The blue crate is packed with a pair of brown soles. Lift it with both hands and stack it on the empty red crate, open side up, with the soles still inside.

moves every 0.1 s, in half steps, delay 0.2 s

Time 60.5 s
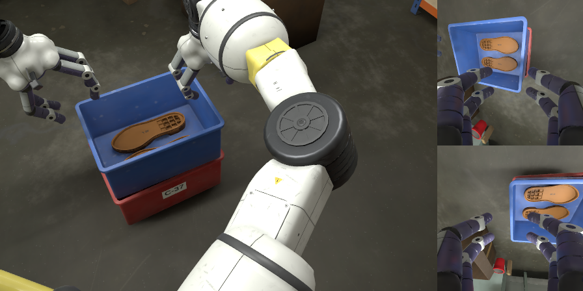C553 R490717472498596526410510457089t530442735i529557735m471558734r471442735e534625341 L395714449533593514417536457090t529558734i529442734m471442735r471558734e254624406

hold
hold
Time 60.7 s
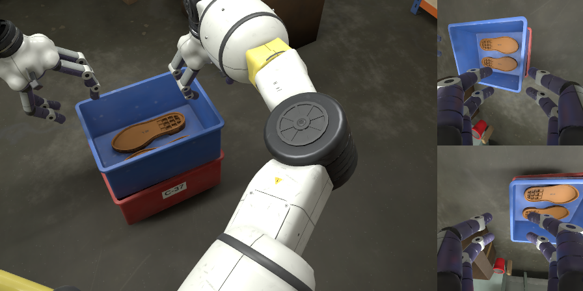C553 R490717472498596526410510457089t530442735i529557735m471558734r471442735e534625341 L395714449533593514417536457090t529558734i529442734m471442735r471558734e254624406

hold
hold
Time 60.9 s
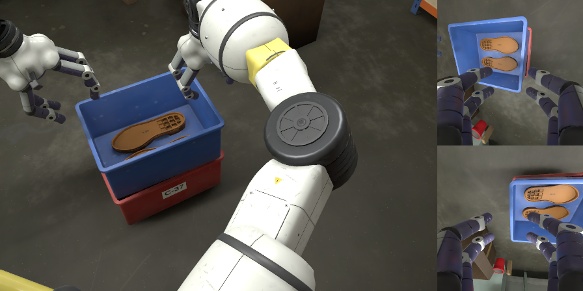C553 R490717472498596526410510457089t530442735i529557735m471558734r471442735e534625341 L395714449533593514417536457090t529558734i529442734m471442735r471558734e254624406

done
